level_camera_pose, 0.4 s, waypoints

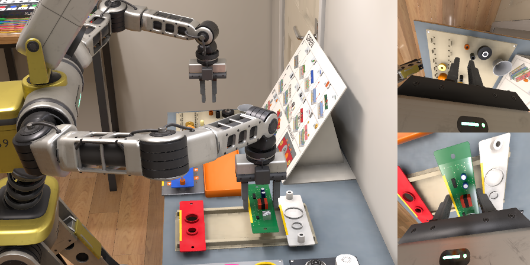R 103 853 1246, 0 100 0, 100 0 3, 57. L -8 844 1809, -1 100 -1, 100 1 -5, 21. Base. Camera 912, -2 47 88, 100 5 0
R526713562500600500600500503057 L498711702499600499600501495021 B500500500

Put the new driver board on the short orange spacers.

R526713562500600500600500503050 L499715708500600500600500503021
